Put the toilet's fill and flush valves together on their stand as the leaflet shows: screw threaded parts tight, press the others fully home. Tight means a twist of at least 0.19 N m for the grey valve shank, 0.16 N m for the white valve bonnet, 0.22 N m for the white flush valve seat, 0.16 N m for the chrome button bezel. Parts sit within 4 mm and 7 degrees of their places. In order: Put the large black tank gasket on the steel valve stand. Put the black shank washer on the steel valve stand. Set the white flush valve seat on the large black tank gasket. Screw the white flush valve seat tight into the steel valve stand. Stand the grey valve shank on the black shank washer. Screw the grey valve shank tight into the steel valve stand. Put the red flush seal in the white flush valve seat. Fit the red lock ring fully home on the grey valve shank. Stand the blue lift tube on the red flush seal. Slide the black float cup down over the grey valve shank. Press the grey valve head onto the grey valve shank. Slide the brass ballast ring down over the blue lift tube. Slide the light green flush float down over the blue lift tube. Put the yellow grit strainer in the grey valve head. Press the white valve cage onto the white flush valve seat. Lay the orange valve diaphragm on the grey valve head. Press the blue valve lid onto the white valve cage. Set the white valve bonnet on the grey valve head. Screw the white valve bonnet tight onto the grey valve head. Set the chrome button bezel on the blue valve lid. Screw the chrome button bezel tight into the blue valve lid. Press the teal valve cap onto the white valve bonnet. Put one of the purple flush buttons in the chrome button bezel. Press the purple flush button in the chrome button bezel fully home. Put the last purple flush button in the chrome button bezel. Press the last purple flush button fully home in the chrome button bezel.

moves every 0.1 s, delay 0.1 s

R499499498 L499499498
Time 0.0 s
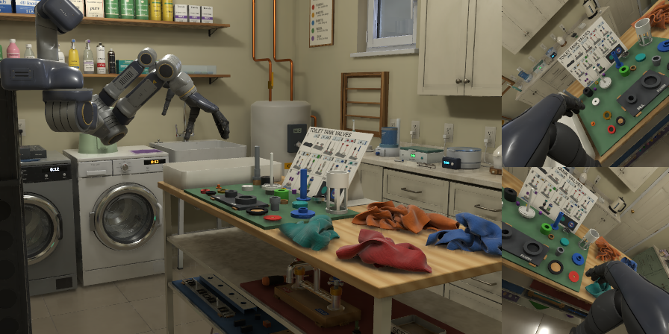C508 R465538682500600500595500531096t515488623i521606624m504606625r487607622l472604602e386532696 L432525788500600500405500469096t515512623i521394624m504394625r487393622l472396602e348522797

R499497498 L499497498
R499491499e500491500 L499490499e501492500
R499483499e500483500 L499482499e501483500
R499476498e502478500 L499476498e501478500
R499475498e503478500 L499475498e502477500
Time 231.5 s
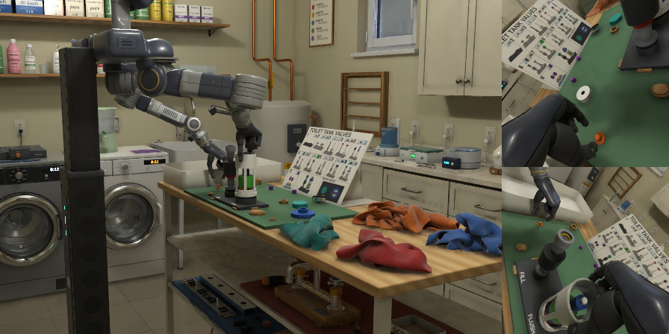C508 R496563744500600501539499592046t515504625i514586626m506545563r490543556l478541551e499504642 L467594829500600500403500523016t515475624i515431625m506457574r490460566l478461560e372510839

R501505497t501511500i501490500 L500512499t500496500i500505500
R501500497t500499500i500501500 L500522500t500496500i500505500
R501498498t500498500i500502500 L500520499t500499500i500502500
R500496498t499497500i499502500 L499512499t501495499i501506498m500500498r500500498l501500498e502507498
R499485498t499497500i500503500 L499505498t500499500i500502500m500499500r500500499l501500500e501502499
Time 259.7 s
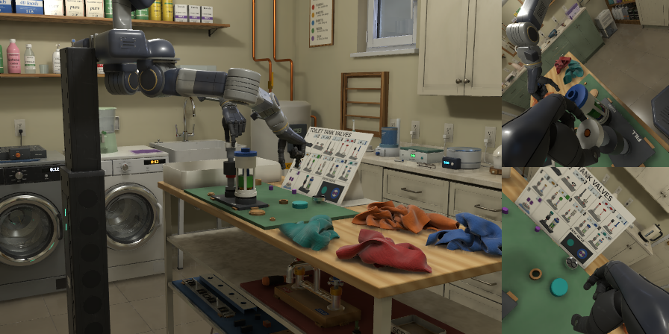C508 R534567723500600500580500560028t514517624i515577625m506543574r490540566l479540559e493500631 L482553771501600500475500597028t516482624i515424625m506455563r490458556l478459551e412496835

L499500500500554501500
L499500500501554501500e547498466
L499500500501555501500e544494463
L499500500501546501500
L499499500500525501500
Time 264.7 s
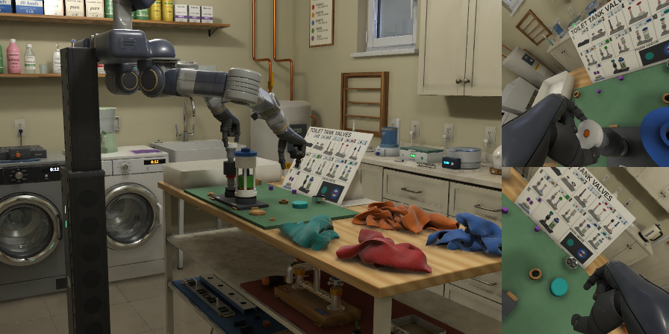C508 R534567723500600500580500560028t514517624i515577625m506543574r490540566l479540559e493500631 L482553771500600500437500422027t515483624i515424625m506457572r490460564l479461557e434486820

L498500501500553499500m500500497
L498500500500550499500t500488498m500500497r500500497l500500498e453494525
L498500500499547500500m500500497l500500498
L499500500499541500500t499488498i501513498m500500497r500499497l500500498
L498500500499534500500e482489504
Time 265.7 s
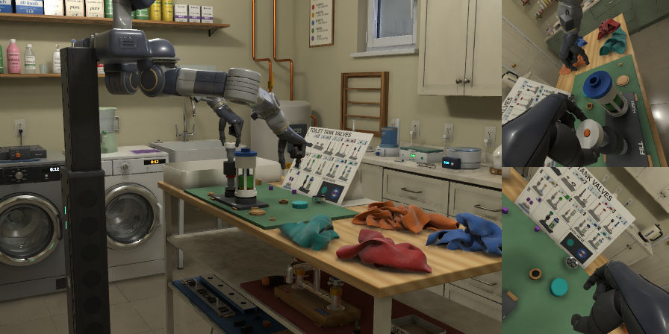C508 R534567723500600500580500560028t514517624i515577625m506543574r490540566l479540559e493500631 L482553771500600501421499561027t515482624i515424625m507457564r490459557l478459551e404484837

L499500500500539500500
L499500500500546500500m500499500r499498499e525532491
L499500500500550501500
L499500500501553501500e545509478
L499500500501555500500
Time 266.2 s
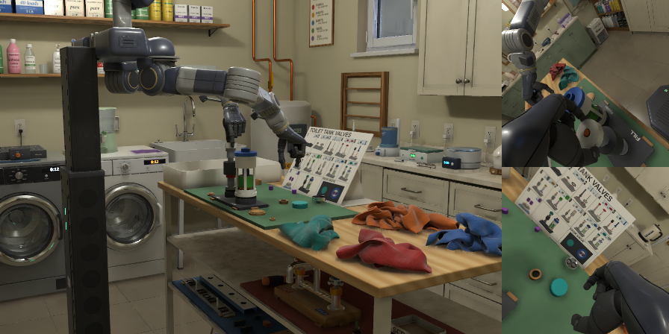C508 R534567723500600500580500560028t514517624i515577625m506543574r490540566l479540559e493499632 L482553771500600499484501599028t516482624i515424625m507455563r490457556l478458551e413500834

L499499500501555500500e546499469
L499500500501554500500
L499500500501553500500e541490464
L499499500501536501500
L499499500502515501500
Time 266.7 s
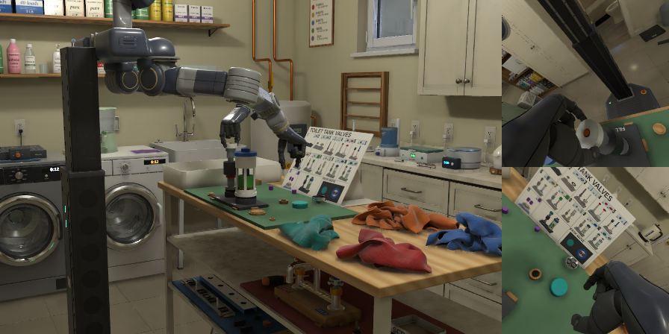C508 R534567723500600500580500560028t514517624i515577625m506543574r490540566l479540559e493500631 L482554771501600498575501567028t516482624i515424625m506455563r489457556l478458550e436499819

hold
hold
hold
Le501508498
Le500515498
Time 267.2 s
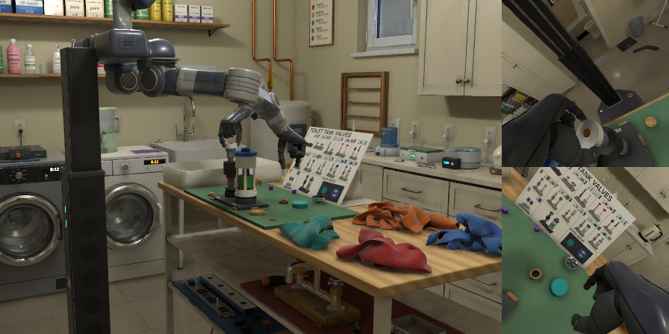C508 R534567723500600500580500560028t514517624i515577625m506543574r490540566l479540559e493500631 L482554771499600500583501556028t515482624i515424625m506455563r489457556l478458550e439498816

Lt499491499i501510499e500514498
L499499501500499499500t499497500i500503500
L498499501500495499500t500501500i500499500
L498500501500477499500t500502500i500498500e486500515
L499500501500457500500t501504500i500497500
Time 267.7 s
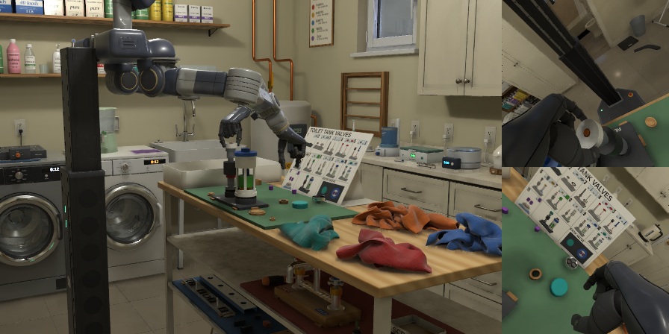C508 R534567723500600500580500560028t514517624i515577625m506543574r490540566l479540559e493500631 L482553771500600500581500559029t515483625i515423626m506455563r489457556l478458550e438503816

L498499501500448500500t501504500i500497500
L497499501500446500500i500498500
L498499501500446500500m500500501r500501501l500500501
L498499500499446499500m500501505r500502504l500501503e455504523
L498499499499448499500m500501505
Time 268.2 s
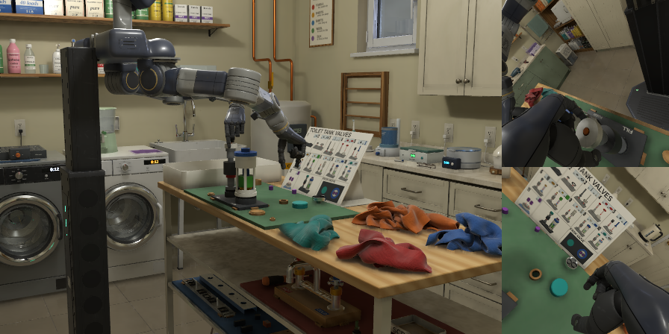C508 R534567723500600500580500560028t514517624i515577625m506543574r490540566l479540559e493500631 L482554771499600501503499600036t516487625i515419626m506455563r490457556l478458551e418508831

L498499499500450499500m500501505r500501504l500500503
L499500499500455499500i500501500m500500505r500501504l500500503e476483511
L499500499499459499500m500500505r500501505l501502505
L499499499499461500500t499500500r500501504l501502504e494490503
L498499499500461500500m500500502l501501503
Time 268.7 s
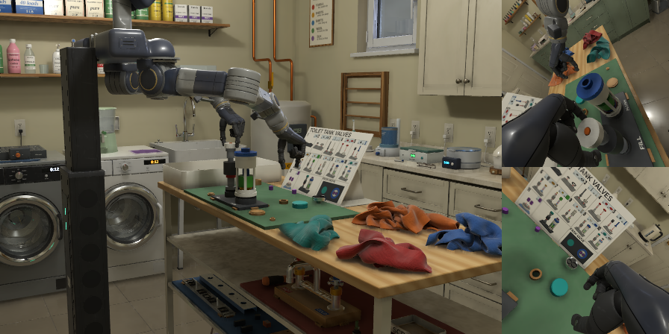C508 R534567723500600500580500560028t514517624i515577625m506543574r490540566l479540559e493500631 L482554771500600501425500566035t516487625i515419626m506456571r490460563l478460556e402502838

L498500499500461500500m500500501r500500502
L499500499500460500500m500500501
L500499500500456500500
L500499500500452499500e542504481
L500499499500449499500l500500501
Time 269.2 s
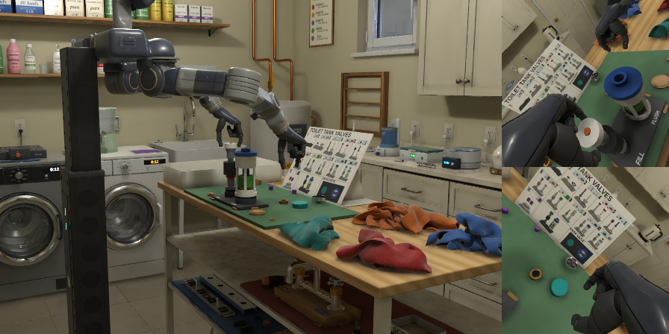C508 R534567723500600500580500560028t514517624i515577625m506543574r490540566l479540559e493500632 L481554771499600500400499496035t515487624i515419626m506456574r490460566l478461559e410502836

L500500500501447500500e554506466
L499500500501446501500e552491464
L498500499501450501500e545473465
L498499500501468501500
Le509493491
